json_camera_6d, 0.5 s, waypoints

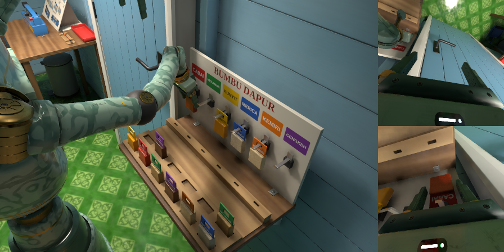R 5 -101 1138, 27 61 75, -57 -52 63, 71. L -190 -398 992, 7 60 79, -69 -55 47, 110. Base. Camera 780, 0 -77 -64
{"right": {"position": [0.005, -0.101, 1.138], "rotation": [-0.776, 0.598, -0.201, -0.568, -0.525, 0.634], "gripper": 0.071}, "left": {"position": [-0.190, -0.398, 0.992], "rotation": [-0.719, 0.580, -0.382, -0.691, -0.546, 0.473], "gripper": 0.110}, "base": [0.000, 0.000, 0.000]}

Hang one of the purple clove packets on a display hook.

{"right": {"position": [-0.011, -0.094, 1.129], "rotation": [-0.776, 0.598, -0.201, -0.568, -0.525, 0.634], "gripper": 0.071}, "left": {"position": [-0.190, -0.397, 0.991], "rotation": [-0.719, 0.580, -0.382, -0.691, -0.546, 0.473], "gripper": 0.110}, "base": [0.000, 0.000, 0.000]}
